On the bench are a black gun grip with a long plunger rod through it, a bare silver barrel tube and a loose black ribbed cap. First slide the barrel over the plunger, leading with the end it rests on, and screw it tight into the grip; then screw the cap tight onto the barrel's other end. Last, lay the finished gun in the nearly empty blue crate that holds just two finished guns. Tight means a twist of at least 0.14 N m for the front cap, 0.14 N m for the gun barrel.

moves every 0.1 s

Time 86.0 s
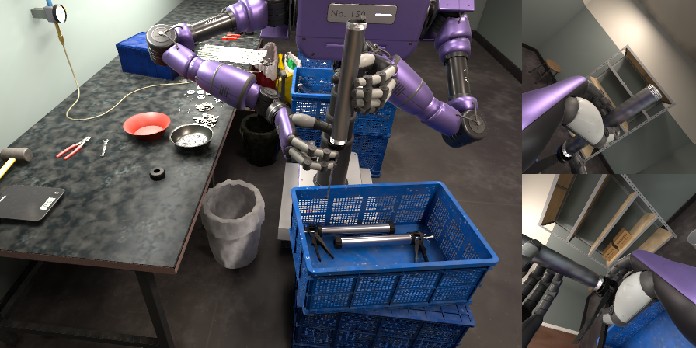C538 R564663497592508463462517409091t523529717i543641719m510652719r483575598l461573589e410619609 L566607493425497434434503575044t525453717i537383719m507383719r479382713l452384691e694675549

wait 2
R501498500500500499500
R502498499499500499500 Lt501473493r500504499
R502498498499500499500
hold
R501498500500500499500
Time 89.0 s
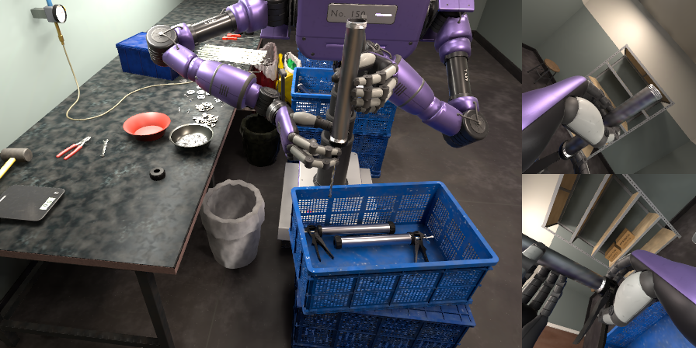C538 R565660496593506465464515408091t522529717i543641719m509652719r483575598l461573589e410619609 L566607493423497436436504577044t527453717i537383719m507383719r479383713l452384691e696675549

R497497497501487500500 L504499497500518500500e562492501
R497497498501485501500 L505500497499521500500e572486502
R495497498500488501500 L505500499499518500500e559490505
R495498500500492501500e502516502 L505500501500512499500e537498508
R497497500500495500500e504517500 L503499502500508500500
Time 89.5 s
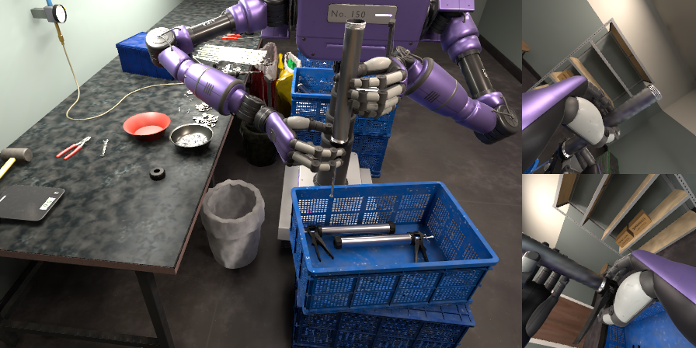C538 R564660496599506489488516402091t522529717i543641719m509652719r483575598l461573589e408624616 L566607493407498463463505593044t527453717i537383719m507383719r479383713l452384691e723670550

R498496499500497500500 L502499501500507500500
R499498499500496501500 L502500500500507500500
R499499499500496500500 L502500500500508500500
R498499498501495500500 L502500500500509500500
R497498498501493500500e517546500 L503499499500512500500
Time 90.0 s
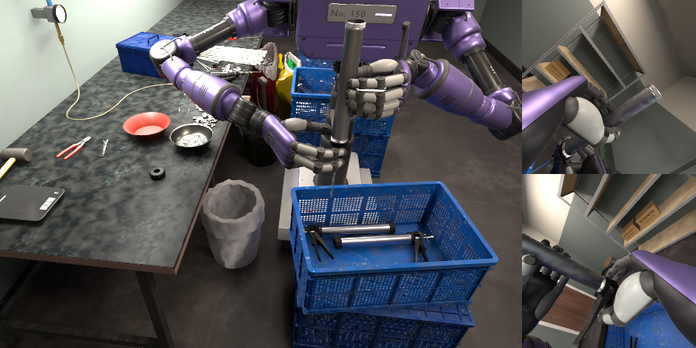C538 R563660496600508500499516401091t521529717i543641719m510652719r483575598l461573589e410639620 L566607493402497478478505597044t526453717i537383719m507383719r479383713l452384691e735666551

R497498497500490500500e520544495 L503499498500514499500
R498499497500489499500 L503499498500515499500t502473493
R499497496500489499500 L503498498500516499500
R500498497501489499500 L503499498500516499500e528455493
R500497496501489500500 L503498497500516498500e522450490
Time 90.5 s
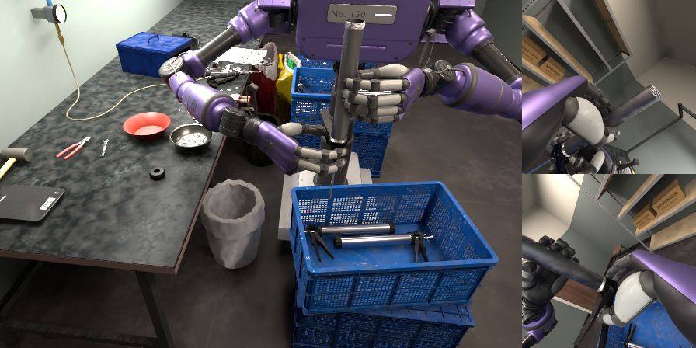C538 R562660495597508522521515403091t521529717i543641719m510652719r483575598l461573589e418654617 L566607492400497509509506599044t526453717i537383719m507383719r479383713l452384691e752649550

R500498496501489500500 L502499498501515498500
R500497497501491500500 L502498498501512498500e510449487
R501497498501493501500 L502498499500508497500
R501496498501494501500 L502497500500507497500
R501496499501494501500 L501497500501507498500
